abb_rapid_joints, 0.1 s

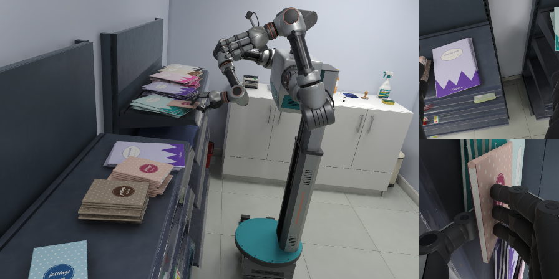R joints 101 -17 -122 108 43 -106 141, 536 130 1145, 92 -14 -37, 36 -6 93, 3, tips 0 -11 145, 23 10 147, 0 10 147, -23 10 146. L joints -8 82 73 112 -88 96 -91, 402 509 1476, 85 -4 -53, -18 -96 -22, 126, tips 0 76 145, 23 -74 147, 0 -74 147, -23 -74 147. Torso joints 820. Base. Camera 432 1747 1655, 1 -92 -40, -99 -5 9
T_ROB_R: MoveAbsJ [101.2,-17.2,-121.8,108.2,43.0,-105.7,141.0], vmax, fine, tool0;
T_ROB_R: g_MoveTo 2.7;
T_ROB_R: Set_thumb [0.0,-10.6,144.9];
T_ROB_R: Set_index [23.0,9.6,146.6];
T_ROB_R: Set_middle [0.0,9.8,146.5];
T_ROB_R: Set_ring [-23.0,9.7,146.3];
T_ROB_L: MoveAbsJ [-8.3,82.3,72.6,112.2,-88.4,96.3,-91.0], vmax, fine, tool0;
T_ROB_L: g_MoveTo 126.1;
T_ROB_L: Set_thumb [0.0,75.8,144.9];
T_ROB_L: Set_index [23.0,-74.1,146.5];
T_ROB_L: Set_middle [0.0,-74.1,146.5];
T_ROB_L: Set_ring [-23.0,-74.1,146.5];
Set_torso [820.0];
Set_base [0.0,0.0,0.0];

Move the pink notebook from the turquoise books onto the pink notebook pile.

T_ROB_R: MoveAbsJ [103.2,-16.8,-120.1,109.4,44.1,-107.7,140.4], vmax, fine, tool0;
T_ROB_R: g_MoveTo 0.0;
T_ROB_R: Set_thumb [0.0,5.8,136.6];
T_ROB_R: Set_index [23.0,0.9,143.5];
T_ROB_R: Set_middle [0.0,2.5,143.7];
T_ROB_R: Set_ring [-23.0,2.1,143.0];
T_ROB_L: MoveAbsJ [-8.2,82.4,72.7,112.2,-88.4,96.3,-91.0], vmax, fine, tool0;
